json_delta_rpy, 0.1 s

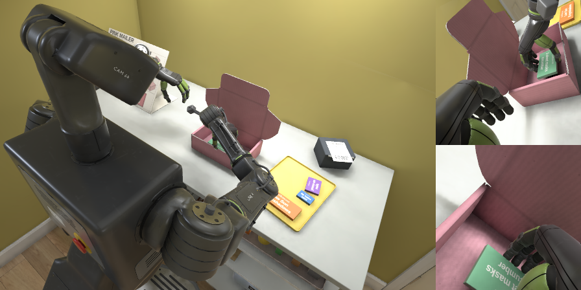R 552 79 864, 0 1 -100, 100 3 0, 53, tips 15 10 124, 21 78 125, 4 78 125, -13 75 121, -27 74 109. L 550 317 967, 9 -19 -98, -43 88 -21, 52, tips 15 -13 124, 21 -80 125, 4 -80 125, -13 -81 122, -27 -83 109. Base. Camera -123 -347 1565, 62 41 -67, 59 -80 7

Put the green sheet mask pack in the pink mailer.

{"right": {"position": {"x": 0.1, "y": 0.2, "z": -7.4}, "grip": 0.40}}
